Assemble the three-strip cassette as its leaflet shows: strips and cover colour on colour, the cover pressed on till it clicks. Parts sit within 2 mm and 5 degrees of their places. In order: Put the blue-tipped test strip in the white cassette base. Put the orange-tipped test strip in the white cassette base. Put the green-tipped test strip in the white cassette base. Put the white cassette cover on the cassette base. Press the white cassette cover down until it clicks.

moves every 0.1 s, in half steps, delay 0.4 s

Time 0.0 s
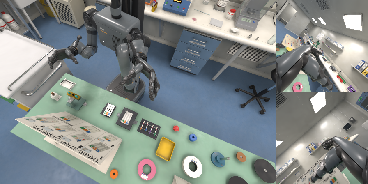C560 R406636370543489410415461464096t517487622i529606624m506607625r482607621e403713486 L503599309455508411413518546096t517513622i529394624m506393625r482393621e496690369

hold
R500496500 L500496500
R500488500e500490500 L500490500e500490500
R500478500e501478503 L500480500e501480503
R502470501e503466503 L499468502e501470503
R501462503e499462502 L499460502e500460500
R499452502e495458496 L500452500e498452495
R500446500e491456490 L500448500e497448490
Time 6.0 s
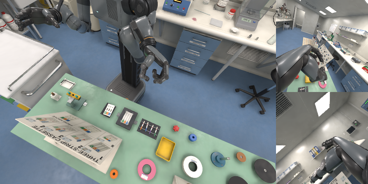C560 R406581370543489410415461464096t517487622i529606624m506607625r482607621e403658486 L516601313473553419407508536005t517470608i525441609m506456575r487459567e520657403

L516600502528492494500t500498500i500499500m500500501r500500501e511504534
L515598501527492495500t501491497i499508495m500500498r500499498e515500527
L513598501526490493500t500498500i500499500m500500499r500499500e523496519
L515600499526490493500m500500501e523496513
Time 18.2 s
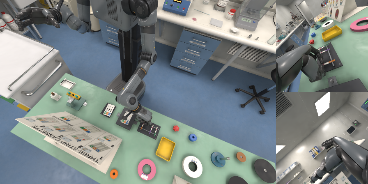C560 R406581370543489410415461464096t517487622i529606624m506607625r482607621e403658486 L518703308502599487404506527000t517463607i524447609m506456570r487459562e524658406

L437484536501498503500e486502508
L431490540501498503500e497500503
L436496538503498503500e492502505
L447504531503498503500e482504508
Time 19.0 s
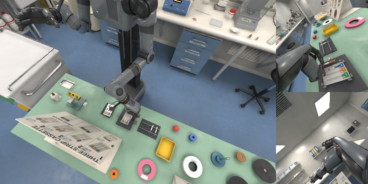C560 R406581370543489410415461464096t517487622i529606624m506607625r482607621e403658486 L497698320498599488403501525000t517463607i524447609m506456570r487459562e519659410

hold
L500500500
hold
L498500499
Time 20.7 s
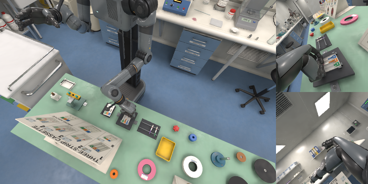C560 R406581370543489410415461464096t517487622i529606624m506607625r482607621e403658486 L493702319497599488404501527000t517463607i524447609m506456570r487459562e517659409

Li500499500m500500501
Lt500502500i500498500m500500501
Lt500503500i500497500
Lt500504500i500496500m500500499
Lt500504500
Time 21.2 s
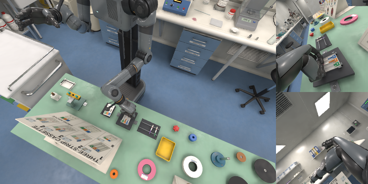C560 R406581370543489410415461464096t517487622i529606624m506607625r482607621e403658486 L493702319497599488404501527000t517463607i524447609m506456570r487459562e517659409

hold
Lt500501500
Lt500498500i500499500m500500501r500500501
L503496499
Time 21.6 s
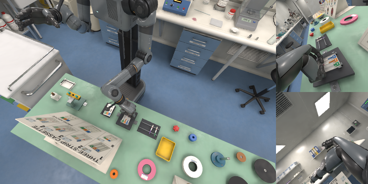C560 R406581370543489410415461464096t517487622i529606624m506607625r482607621e403658486 L493702319497599488404501527000t517466607i525444609m506456570r487459562e517659409

L505490498
L519484494i500499500m500500502r500500502
L539482487500498500500t500500501m500500503r500500503
L562484478501496498500m500500503
L579486472499496497500m500500502r500500502
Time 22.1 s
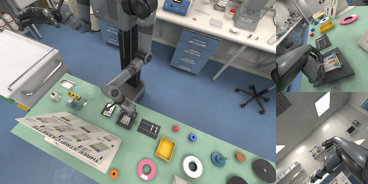C560 R406581370543489410415461464096t517487622i529606624m506607625r482607621e403658486 L493702319497599488404501527000t517466607i525442609m506456571r487459563e517659409

L594492467499496497500e545490489
L599498465499496497500m500500501e548488486
L601500464499496497500
L599504465499496497500
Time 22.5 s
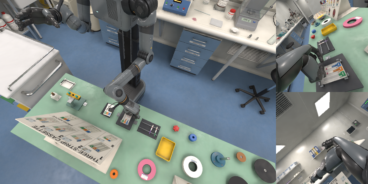C560 R406581371543489410415461464096t517487622i529606624m506607625r482607621e403658486 L503698315498599488403501525001t517466608i525441609m506456574r487459565e522658408

L589506469499496497500
L571508476499496497500r500500501
L554508482
L534508489499498497500
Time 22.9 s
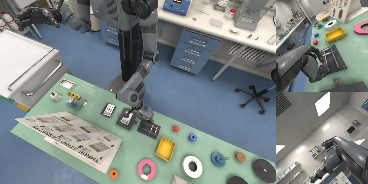C560 R406581370543489410415461464096t517487622i529606624m506607625r482607621e403658486 L525698308500599488403503522001t517466608i525441609m506456575r487459566e531656405

L517506496
hold
L500500500
hold
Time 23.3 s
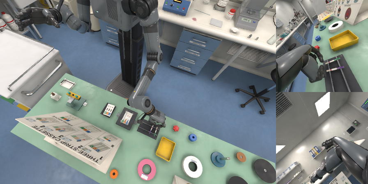C560 R406581370543489410415461464096t517487622i529606624m506607625r482607621e403658486 L539699303502599488402504520001t517466608i525441609m506456575r487459567e534654403

hold
L498500495
L495502490
L493506485
L492512482
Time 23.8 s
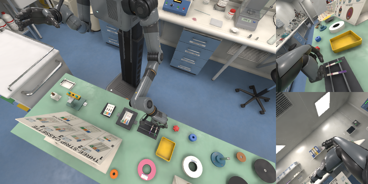C560 R406581370543489410415461464096t517487622i529606624m506607625r482607621e403658486 L540700303503599487402505520001t517466608i525441609m506456575r487459567e534654403

L492514486
L497514492
L499510497
L500506500
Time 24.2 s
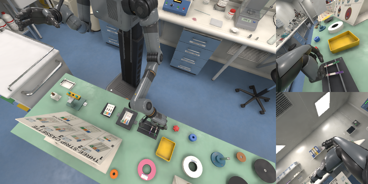C560 R406581370543489410415461464096t517487622i529606624m506607625r482607621e403658486 L539702299503599487402505520001t517466608i525441609m506456575r487459567e533653400

hold
hold
hold
hold
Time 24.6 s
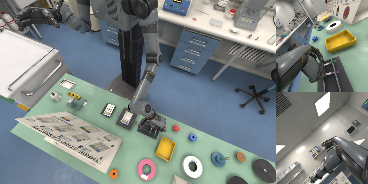C560 R406581370543489410415461464096t517487622i529606624m506607625r482607621e403658486 L538704298503599487402505520000t518466608i525441609m506456575r487459567e532653398

Lt500498500i500503500
Lt500496500i500505500
hold
Lt500496500i500505500
Li500504500
Lt500502500i500501499
Lt500500499i500502498m500500499r500500498
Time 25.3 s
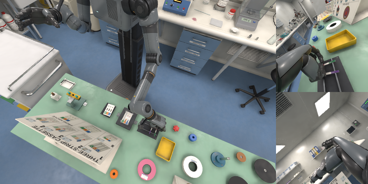C560 R406581370543489410415461464096t517487622i529606624m506607625r482607621e403658486 L538704298503599487402505520000t518463607i525445609m506456575r487459567e532653399

Lt500499499m500500497r500500497
Lt500498499i500502499
L498500499t500498500m500500497r500500497
L497496501m500500497r500500497
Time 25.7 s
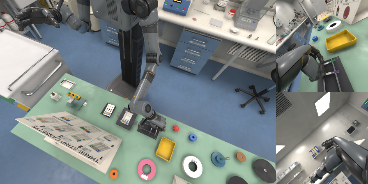C560 R406581370543489410415461464096t517487622i529606624m506607625r482607621e403658486 L538704299503599487402505520000t518463607i524447609m506456575r487459567e532653399

L492490503e506498500
L481482510
L466478517500502500500
L446480529
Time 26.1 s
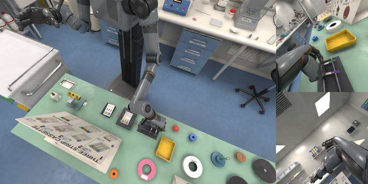C560 R406581370543489410415461464096t517487622i529606624m506607625r482607621e403658486 L538704299503599487402505520000t517462607i524447609m506456571r487459563e532653399

L430484538501502503500
L420488542
L417490544501502503500
L415494545501502503500e473512520
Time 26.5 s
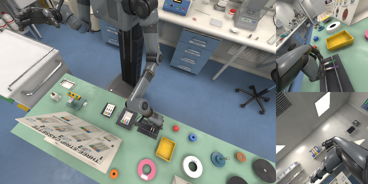C560 R406581370543489410415461464096t517487622i529606624m506607625r482607621e403658486 L531700302502599487402505521000t517463608i524447609m506456569r487459561e531654401

L417498545501502503500e474510518
L417500545501504503500e470508518
L420502542e468506518
L431504536501502503500
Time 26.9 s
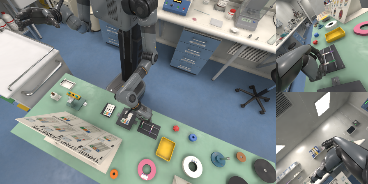C560 R406581370543489410415461464096t517487622i529606624m506607625r482607621e403658486 L513697312500599487403503522000t517463608i524447609m506456569r487459561e525657406

L447506527
L465508519501502503500
L481510512
L492506505502500501500
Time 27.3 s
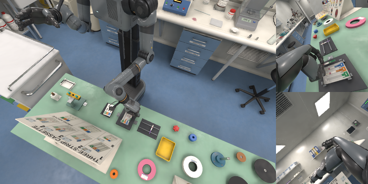C560 R406581371543489410415461464096t517487622i529606624m506607625r482607621e403658486 L496698321499599487403502524000t517463608i524447609m506456569r487459561e518659410

hold
hold
hold
L500500496
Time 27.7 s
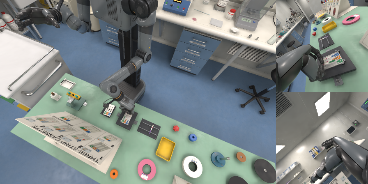C560 R406581370543489410415461464096t517487622i529606624m506607625r482607621e403658486 L491699324498599488403501525000t517463608i524447609m506456569r487459561e516659412

L498502493
L496504488
L494506487t501497498m500500499
L495508490
L498510495
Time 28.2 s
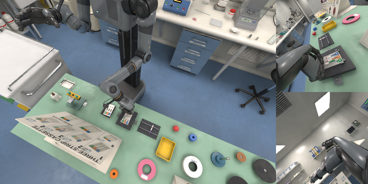C560 R406581370543489410415461464096t517487622i529606624m506607625r482607621e403658486 L491699323497599489403500524000t517463608i524447609m506456569r487459561e515659411

L501508498498502499500
L500504500
hold
hold
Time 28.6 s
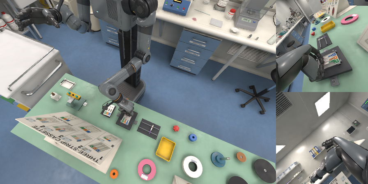C560 R406581370543489410415461464096t517487622i529606624m506607625r482607621e403658486 L490701321498599489403500524000t518462607i524447609m506456569r487459561e514659409

L497498501
L497498501501498503500
hold
L499502502
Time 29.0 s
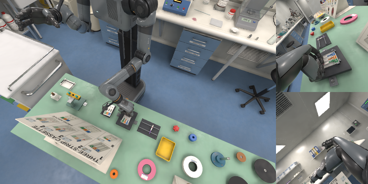C560 R406581370543489410415461464096t517487622i529606624m506607625r482607621e403658486 L490702320498599488403501525000t518462607i524447609m506456569r487459561e514659409

hold
L500502500
hold
hold
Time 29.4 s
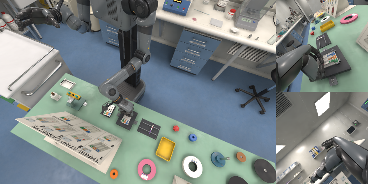C560 R406581370543489410415461464096t517487622i529606624m506607625r482607621e403658486 L489702321497599488403500524000t518462607i524447609m506456569r487459561e514659409

Lt500499500i500501500
Lt500500501i500501500
Lt500501500i500499500
Lt500502500i500498500
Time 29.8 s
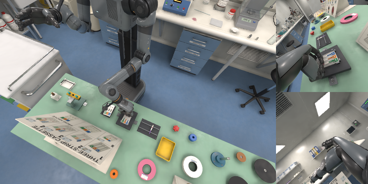C560 R406581370543489410415461464096t517487622i529606624m506607625r482607621e403658486 L489702321497599488403500524000t518462607i525447609m506456569r487459561e514659409

Lt500503500i500497500
Lt500504500i500496500
Lt500504500
Lt500504500
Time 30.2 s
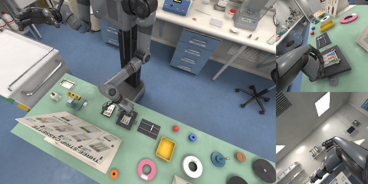C560 R406581370543489410415461464096t517487622i529606624m506607625r482607621e403658486 L489702321497599488403500524000t518462607i525446609m506456569r487459561e514659409

Lt500501500i500498500
Lt500498500
L500496500
L500490500
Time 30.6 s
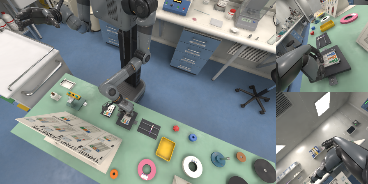C560 R406581370543489410415461464096t517487622i529606624m506607625r482607621e403658486 L489702321497599488403500524000t518466607i525442609m506456569r487459561e514659409

L500480506m500500502r500500502
L501468515t500501501m500500504r500500503
L501468520m500500505r500500504
L500480522
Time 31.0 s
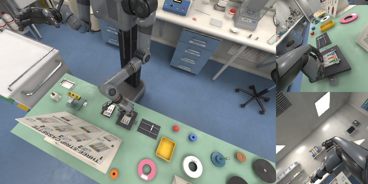C560 R406581370543489410415461464096t517487622i529606624m506607625r482607621e403658486 L489701321497599488403500525000t518465607i525441609m506456569r487459561e514659409

L500492517m500500502r500500502
L499496508m500500501
Lm500500501
L500500500
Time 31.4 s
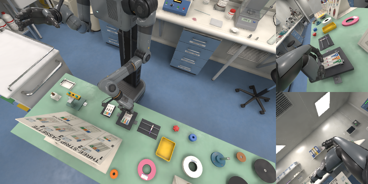C560 R406581370543489410415461464096t517487622i529606624m506607625r482607621e403658486 L489695325497599488403500524001t518466608i525441609m506457573r487459565e515659412

hold
L495500502t500506500i501495500
L488498504496498500500t500511500i501489500
L474496507493498502500t500515501i502485500e495502502
L461496513492498505500t500515503i502483504e490502505
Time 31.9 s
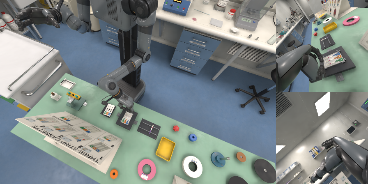C560 R406581370543489410415461464096t517487622i529606624m506607625r482607621e403658486 L489695326497599488403500524001t518466608i525441609m506457575r487459566e515660413

L448498514489496507500t499514505i501487505
L438504517487496506500
L431508519488496504500t500505502
L430512521487496506500
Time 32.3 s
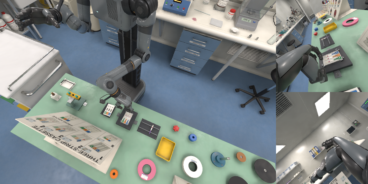C560 R406581370543489410415461464096t517487622i529606624m506607625r482607621e403658486 L484694327495599484403499523023t518481609i526426610m506457575r487459566e513660413

L440514518489496507500
L454516515492496505500
L469514509492496503500
L481512506492498503500
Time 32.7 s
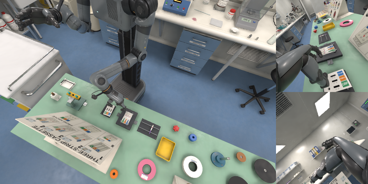C560 R406581370543489410415461464096t517487622i529606624m506607625r482607621e403658486 L470696330492596474402497520036t517490613i527418614m506457575r487459566e506660416

L490508503
hold
hold
hold
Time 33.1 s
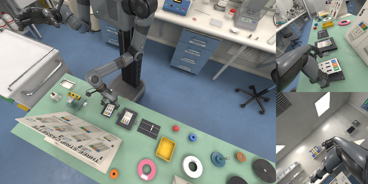C560 R406581370543489410415461464096t517487622i529606624m506607625r482607621e403658486 L462699332490594468402496518036t517490613i527418614m506457575r487459566e503660418

L498500493
L497502486
L495506479
L494512476499502502500e498496478
L496516483e501498481
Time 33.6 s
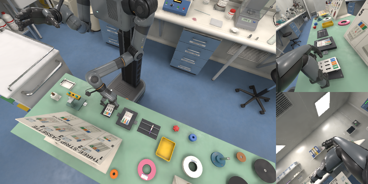C560 R406581370543489410415461464096t517487622i529606624m506607625r482607621e403658486 L461699332489594468402495518036t517490613i527418614m506457575r487459566e502659417

L497516490
L500512496
L500508500
hold
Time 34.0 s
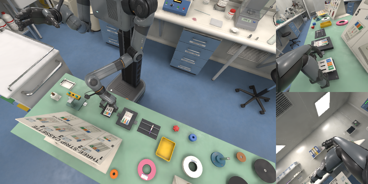C560 R406581370543489410415461464096t517487622i529606624m506607625r482607621e403658486 L460702328489594468402495519036t517490613i527418614m506457575r487459566e502659414

L500502500
hold
hold
Lt500497496i500503496
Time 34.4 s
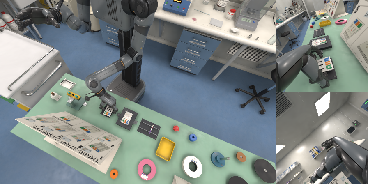C560 R406581370543489410415461464096t517487622i529606624m506607625r482607621e403658486 L460704327488594467402495519036t517490613i527418614m506457575r487459566e502659413

Lt500495495i500505495
Lt500495496
Lt500495498i500504498
Lt500496499i500504499
Lt500495500i500505500
Lt500499500i500501500
